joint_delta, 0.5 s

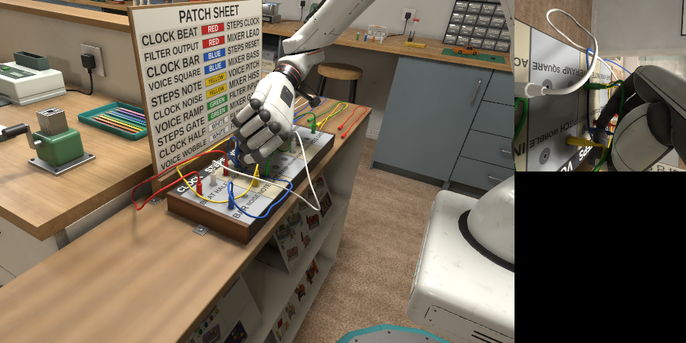R joints 21 29 108 -99 -91 9, 581 24 65, 54 46 -71, -65 76 0, 0, tips 23 53 155, 26 78 158, 9 64 89, -14 61 80, -31 59 72. Torso joints 459. Base. Camera 234 579 421, 40 -76 -51, -87 -50 6

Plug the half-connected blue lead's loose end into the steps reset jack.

R502504498500502496500t504517491i504483489m500500501r499499500l501500500
